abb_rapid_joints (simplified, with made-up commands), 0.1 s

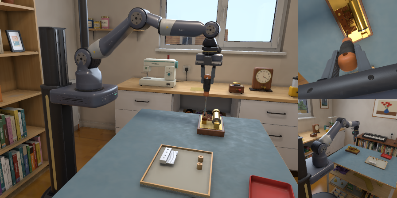R joints 2 62 31 1 87 93, 702 -22 240, 0 1 -100, 100 -9 0, 31. Torso joints 580. Base. Camera 779 -1085 422, -31 92 -26, 95 32 2
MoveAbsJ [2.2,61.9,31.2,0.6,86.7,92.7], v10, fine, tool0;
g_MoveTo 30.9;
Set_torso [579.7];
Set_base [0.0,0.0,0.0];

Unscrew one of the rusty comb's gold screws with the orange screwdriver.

MoveAbsJ [2.2,62.0,31.3,0.5,86.2,65.1], v10, fine, tool0;
g_MoveTo 21.4;
Set_base [0.0,0.1,0.0];
